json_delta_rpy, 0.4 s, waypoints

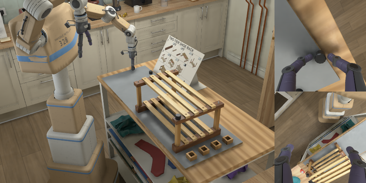R 284 -199 527, 0 0 -100, 0 100 0, 126, tips 0 -74 146, 0 74 147. L 331 557 31, 0 0 -100, -18 98 0, 36, tips 0 26 146, 0 -26 147. Base. Camera 867 -1554 1161, -20 82 -53, 98 21 -5

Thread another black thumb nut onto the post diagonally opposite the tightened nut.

{"right": {"position": {"x": 0.5, "y": 0.1, "z": -0.2}, "rotation": {"roll": 0.1, "pitch": 0.0, "yaw": 0.0}, "index": {"index_x": 0.0, "index_y": -0.1, "index_z": 0.0}}, "left": {"position": {"x": 0.2, "y": 0.1, "z": 0.0}, "rotation": {"roll": 0.4, "pitch": 0.0, "yaw": 0.3}, "grip": 0.15, "thumb": {"thumb_x": 0.0, "thumb_y": -8.7, "thumb_z": 0.0}, "index": {"index_x": 0.0, "index_y": 8.5, "index_z": 0.0}}, "base": {"forward": -0.4, "left": 0.4, "turn_left": 0.0}}
